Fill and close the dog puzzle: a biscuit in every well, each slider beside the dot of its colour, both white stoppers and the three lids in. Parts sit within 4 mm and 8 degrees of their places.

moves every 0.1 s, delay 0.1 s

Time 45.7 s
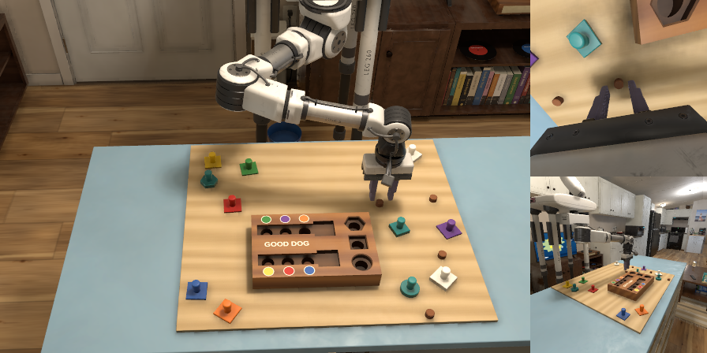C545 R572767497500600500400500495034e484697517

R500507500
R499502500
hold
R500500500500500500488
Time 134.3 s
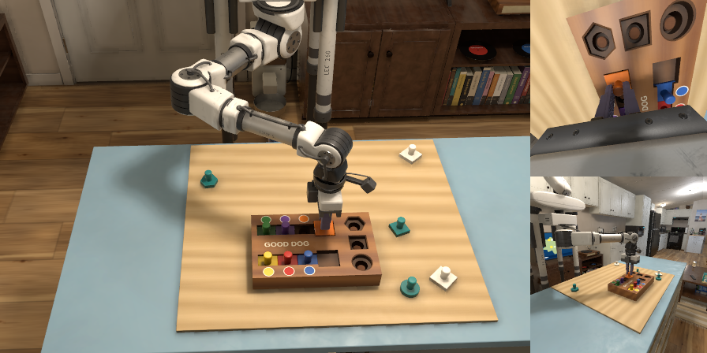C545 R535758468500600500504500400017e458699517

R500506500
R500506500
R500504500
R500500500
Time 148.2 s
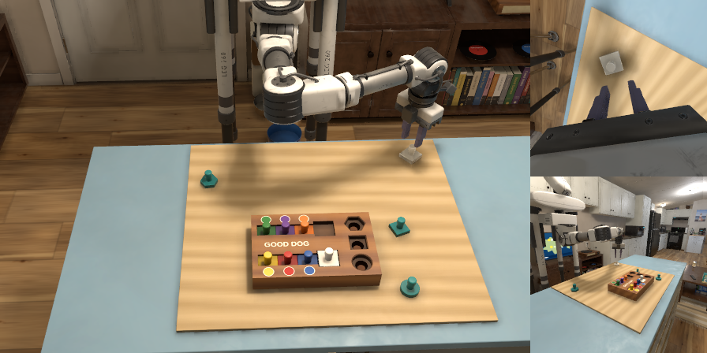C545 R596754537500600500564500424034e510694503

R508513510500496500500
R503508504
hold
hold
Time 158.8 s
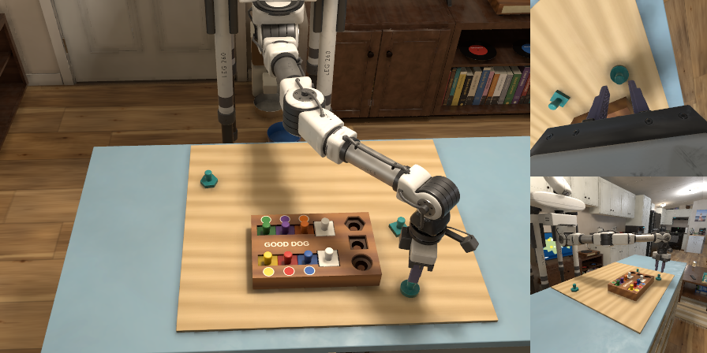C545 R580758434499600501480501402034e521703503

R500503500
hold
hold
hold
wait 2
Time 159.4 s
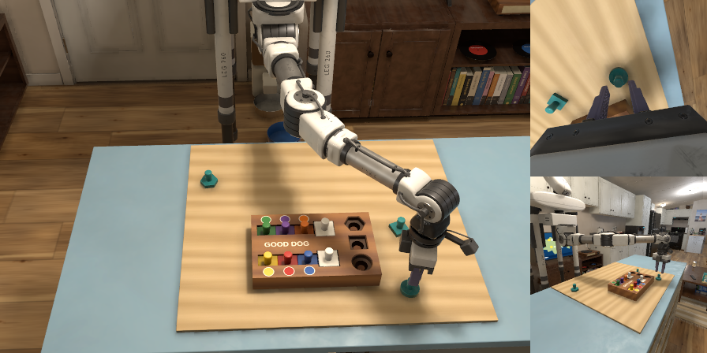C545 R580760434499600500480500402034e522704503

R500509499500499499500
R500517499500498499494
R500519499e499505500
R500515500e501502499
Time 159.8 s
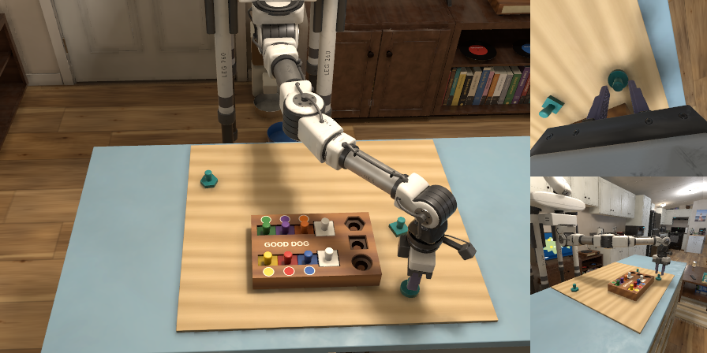C545 R580764433500600500481501402034e521706502

R500509500e501503499
R500505500
hold
R500501500
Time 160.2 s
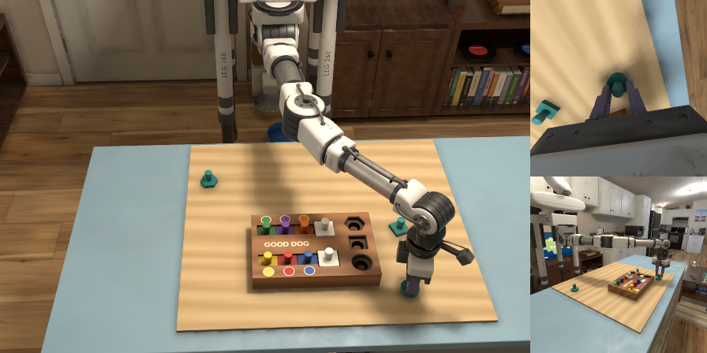C545 R580768433500600500482500402028e521707502

R500500500500500500486
hold
hold
R500500500500500500495
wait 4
R500487500500500500490
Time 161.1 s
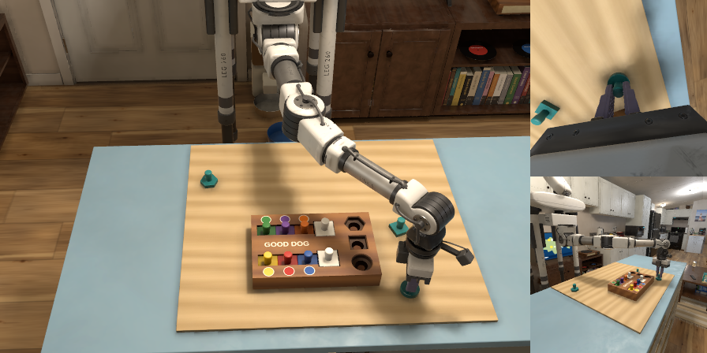C545 R580768433500600500481500402017e521707502

R498474501
R490465505
R480466509500499500500
R466477514
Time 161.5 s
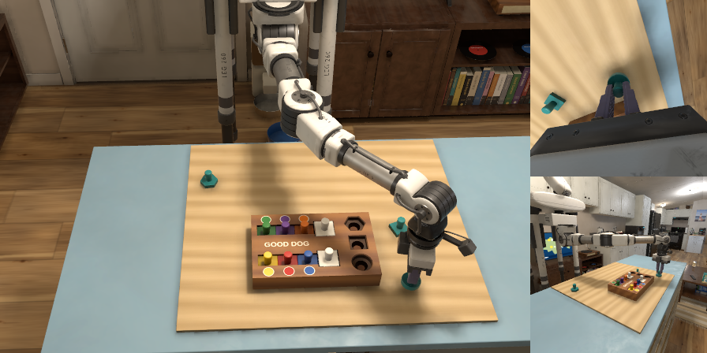C545 R579759434500600500482500402016e519703502

R457491518e442491501
R456500519501499501500
R462502517
R473504512
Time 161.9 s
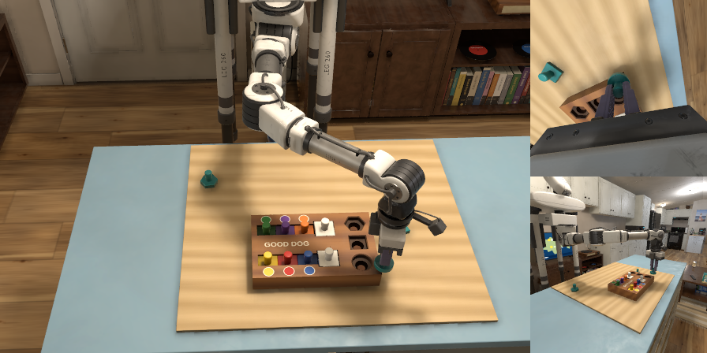C545 R562753440500600500483500401016e496698503

R482504508
R492503504
hold
R500500500
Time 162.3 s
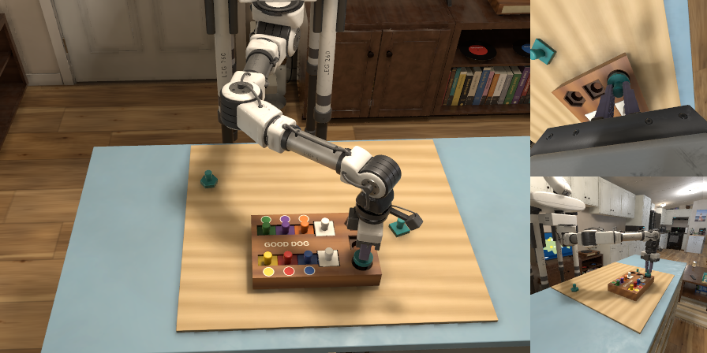C545 R554754444500600500483500401016e487699505

hold
hold
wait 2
R500503500
R500507500
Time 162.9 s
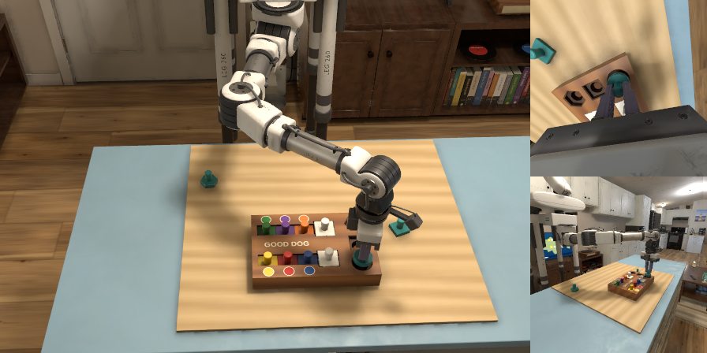C545 R554754444500600501483501401016e487699505

R499511500
R499513500e497503501
R500510500
R500506500500500500510
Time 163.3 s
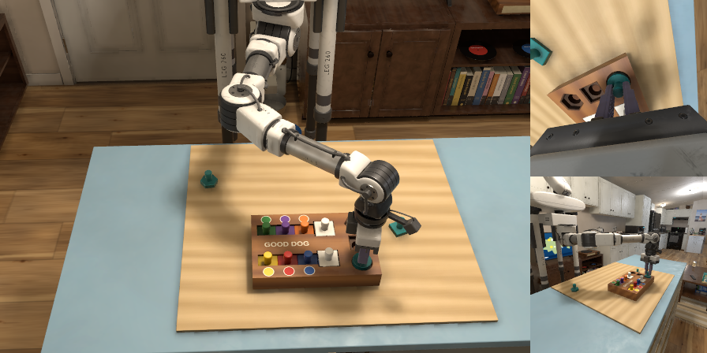C545 R554758444500600501483501401016e486701504

R500502500500500500508
hold
hold
hold
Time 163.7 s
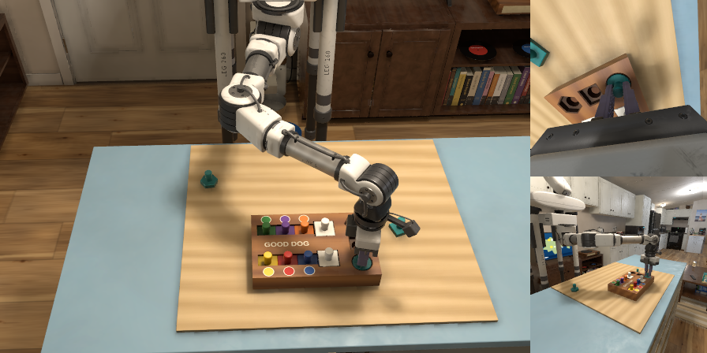C545 R554760444500600501483501401016e486701504

hold
hold
hold
R501487501
R503475503500499500510
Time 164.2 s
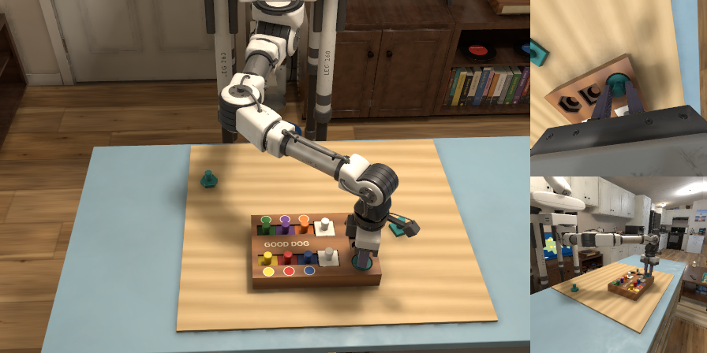C545 R554759444500600501483501401024e486701504

R512473515500494500500
R523481527500488500500e502488501
R532490537500484500500e504492500
R536498542500482500500e507496499
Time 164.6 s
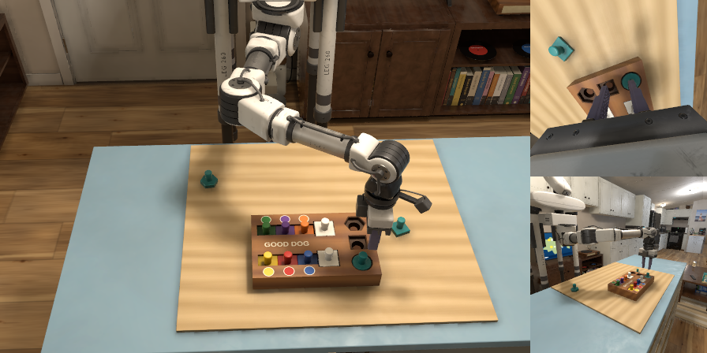C545 R559750450500600500492500400034e487697505

R538504544500481500500
R536508542500481500500
R531515536501481500500
R524520528501482500500
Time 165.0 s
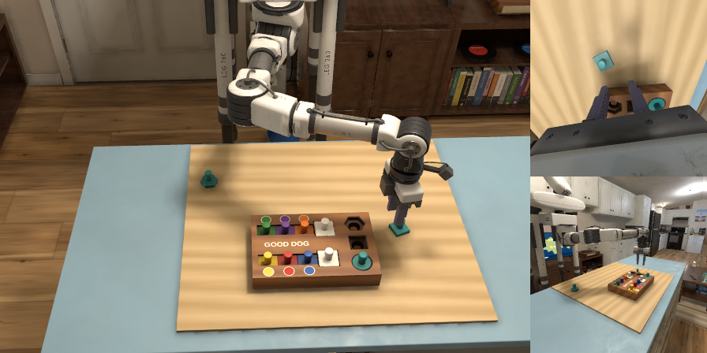C545 R576752470500600500522500402034e491697504

R515520517501486499500e506508498
R507516507500492499500
R502510502500496500500
R501504501
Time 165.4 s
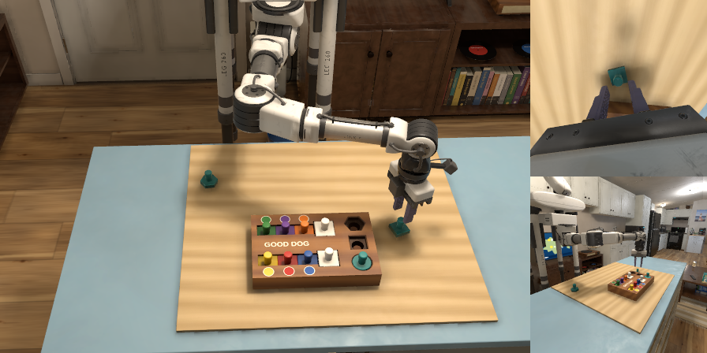C545 R581759476500600500539500408034e494700503

hold
hold
hold
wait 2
R500508500
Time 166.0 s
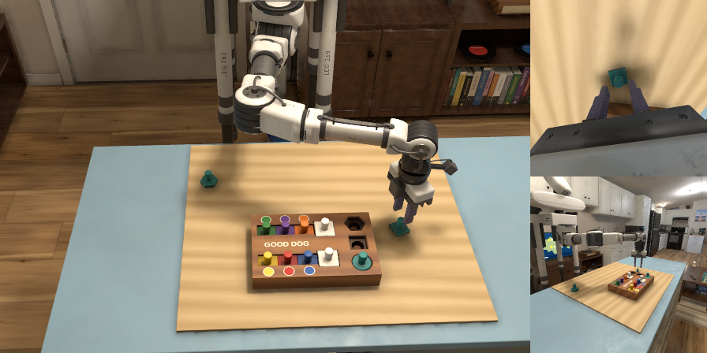C545 R581760477500600500540500408034e494701503

R500516500500500500494
R500519500
R500515500
R500510500
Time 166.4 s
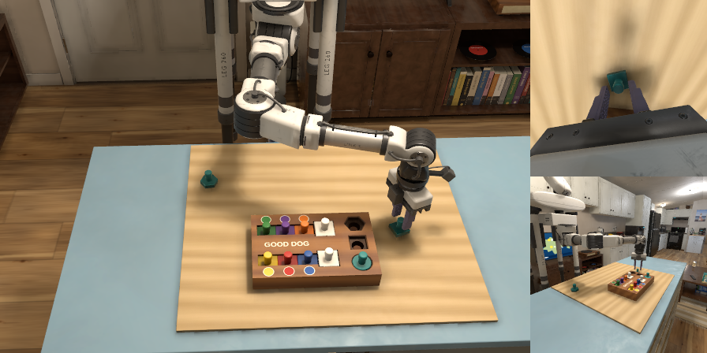C545 R581765477500600500540500408034e494704503

R500505500
R500502500
hold
R500500499500500500486
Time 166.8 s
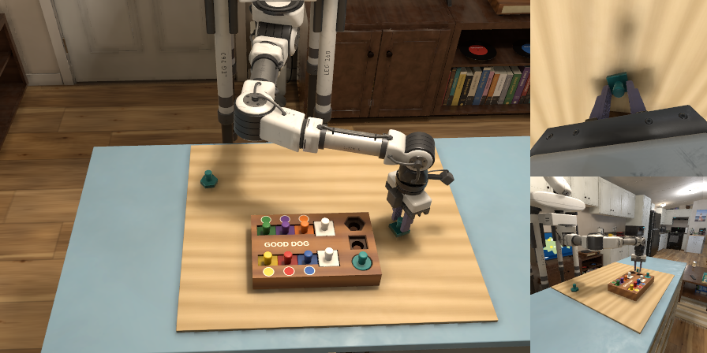C545 R581767477500600500540500408028e494706503

hold
R500500500
R500500501500500500495
hold
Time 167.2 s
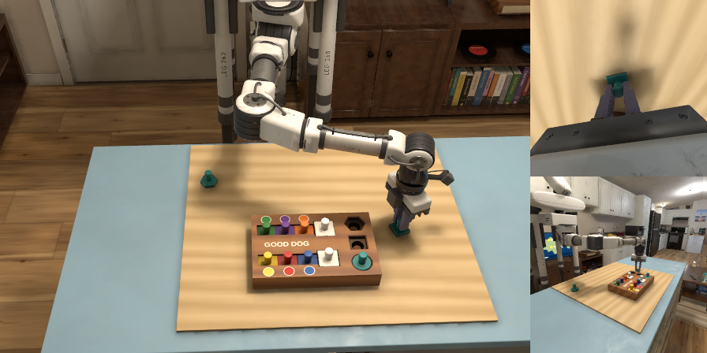C545 R581767477500600500540500408017e494706503

hold
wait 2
R500487499500500500490
R498474498500501500500e499485501
R491468494500504500500e492481503
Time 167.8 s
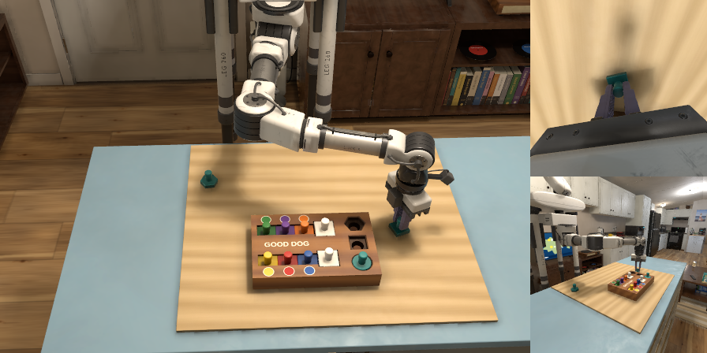C545 R581766477500600501540500408017e494705503

R482472490500507500500
R473479483500510500500
R467487479500512500500
R464494476500512500500e478496506
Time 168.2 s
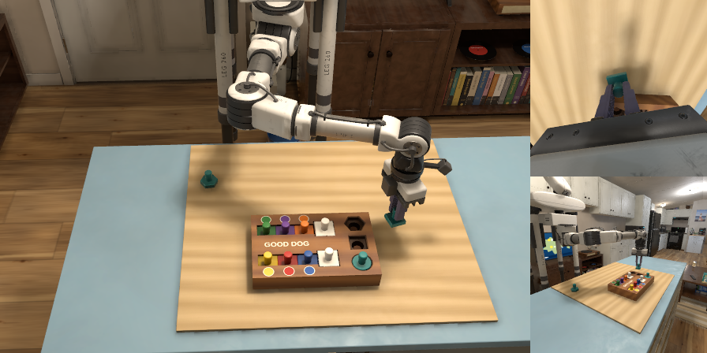C545 R574754472500600500531500405017e489699504

R464499476500512500500e480496506
R467501479500512500500
R472502482500511500500
R480504487500509501500
